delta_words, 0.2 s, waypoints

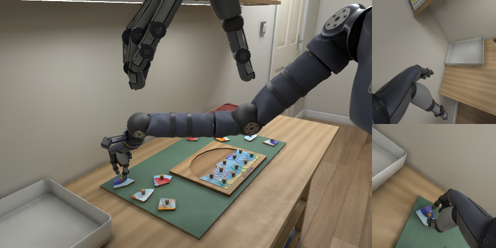R -219 492 794, 0 100 0, -73 0 68, 13, tips 15 27 124, 15 67 126, 6 43 74, -10 40 66, -22 39 60. L 8 60 300, 0 100 0, 99 0 12, 96, tips 15 12 123, 21 -106 124, 4 -106 125, -13 -107 122, -28 -104 102. Base. Camera 543, 0 37 93, 100 1 0

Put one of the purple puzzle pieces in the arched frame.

R right 1 down 12 away 1 tipaway 0 close 1t500500500i499500500m500500500r500501501l500500499 L right 0 B500500500
